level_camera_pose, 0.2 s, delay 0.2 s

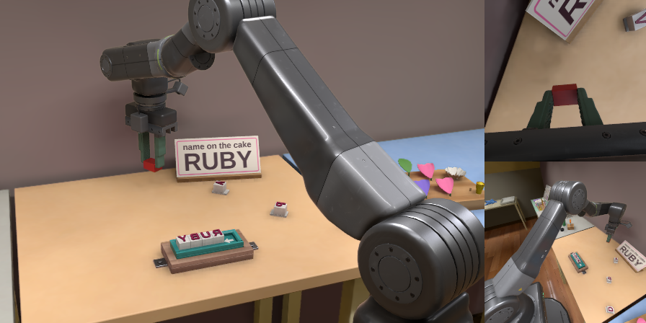R -183 509 1163, 0 100 0, 81 0 -59, 32. Base. Camera 587, 1 40 92, 100 -3 0
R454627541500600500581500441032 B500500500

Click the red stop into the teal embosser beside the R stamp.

R468619522500600500569500428001
